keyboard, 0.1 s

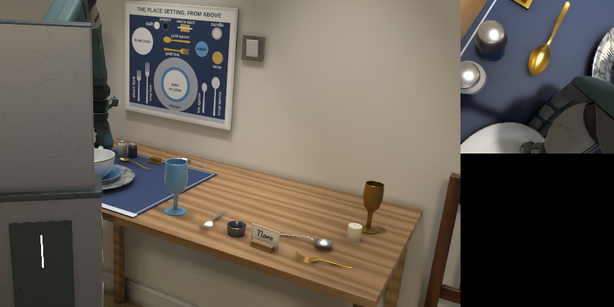R -446 554 1737, -41 80 44, 55 60 -58, 18, tips 13 32 124, 17 66 125, 4 65 124. Base. Camera 583, 2 29 96, 100 -6 0

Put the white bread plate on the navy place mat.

> r1 z12 index 1 0 0
